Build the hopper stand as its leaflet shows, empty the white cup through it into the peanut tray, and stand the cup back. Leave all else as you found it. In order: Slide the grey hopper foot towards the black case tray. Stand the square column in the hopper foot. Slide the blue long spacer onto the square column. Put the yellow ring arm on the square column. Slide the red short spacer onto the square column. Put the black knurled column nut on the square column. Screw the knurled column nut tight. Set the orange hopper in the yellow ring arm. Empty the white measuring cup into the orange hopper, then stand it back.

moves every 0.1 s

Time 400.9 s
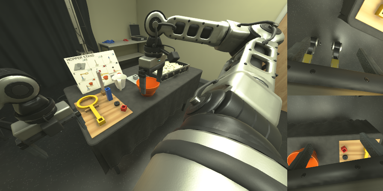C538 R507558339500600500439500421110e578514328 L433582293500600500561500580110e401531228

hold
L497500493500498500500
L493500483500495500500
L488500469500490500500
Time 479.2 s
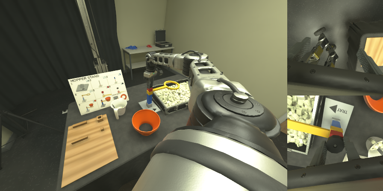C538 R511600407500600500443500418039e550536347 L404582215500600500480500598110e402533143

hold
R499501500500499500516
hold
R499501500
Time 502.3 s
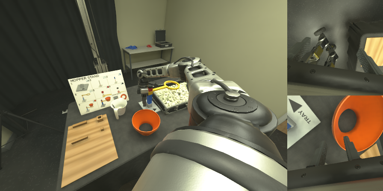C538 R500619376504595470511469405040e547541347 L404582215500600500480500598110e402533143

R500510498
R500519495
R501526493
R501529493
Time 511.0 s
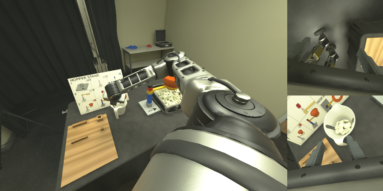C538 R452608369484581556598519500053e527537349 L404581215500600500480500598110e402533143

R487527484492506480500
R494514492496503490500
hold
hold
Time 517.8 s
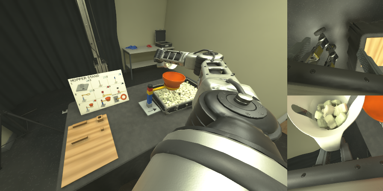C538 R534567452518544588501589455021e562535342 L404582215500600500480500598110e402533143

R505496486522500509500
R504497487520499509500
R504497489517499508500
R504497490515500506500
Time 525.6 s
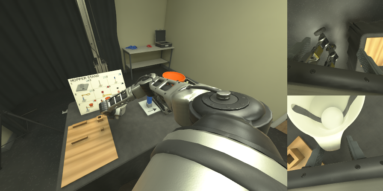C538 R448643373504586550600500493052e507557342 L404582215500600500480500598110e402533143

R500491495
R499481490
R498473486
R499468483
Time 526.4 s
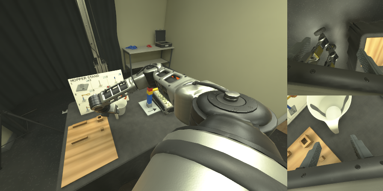C538 R447620359503586550600500493085e511546346 L404582215500600500480500598110e402533143

R499472478499501499526
R499482485
R499492492500500500500
hold
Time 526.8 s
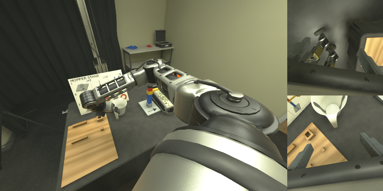C538 R446611352504587550600500493110e510543346 L404582215500600500480500598110e402533143

R500500500
hold
hold
hold
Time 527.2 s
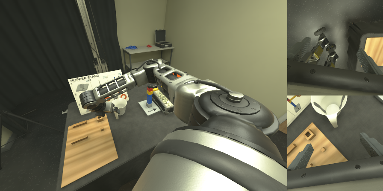C538 R446611352504586550600500492110e510543346 L404582215500600500480500598110e402533143

hold
hold
hold
hold
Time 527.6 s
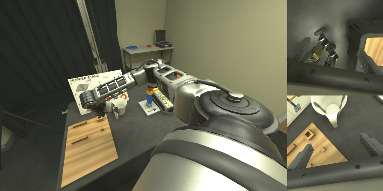C538 R446611352504586550600500492110e510543346 L404582215500600500480500598110e402533143

done
